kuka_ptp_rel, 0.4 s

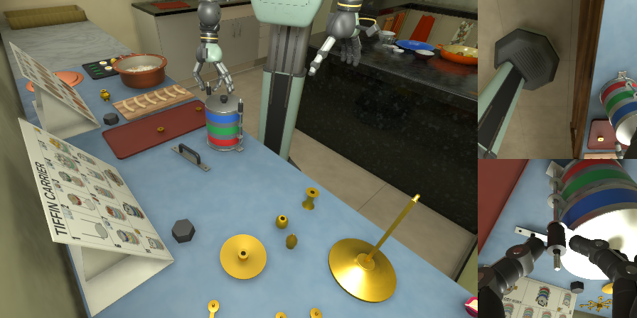R joints 109 38 -118 123 -63 -11 71, 492 -156 1057, 25 5 -97, -19 98 0, 23, tips 0 -22 144, 23 82 143, 0 19 146, -23 83 143. L joints 136 45 -127 123 -72 25 -53, 448 244 1182, -1 0 -100, 83 -56 0, 126, tips 0 85 139, 23 -84 140, 0 -84 140, -23 -84 140. Torso joints 866. Base. Camera 1237 248 1456, -70 -26 -67, -37 93 2

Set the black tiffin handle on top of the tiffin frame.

R: PTP_REL {A1 0.58, A2 0.09, A3 0.39, A4 0.32, A5 -0.49, A6 0.62, A7 0.35}
R: GRIP(28.0)
R: SET_thumb({thumb_x 0.0, thumb_y 1.6, thumb_z 0.0})
R: SET_index({index_x 0.0, index_y 11.3, index_z -7.5})
R: SET_ring({ring_x 0.0, ring_y 10.7, ring_z -8.1})
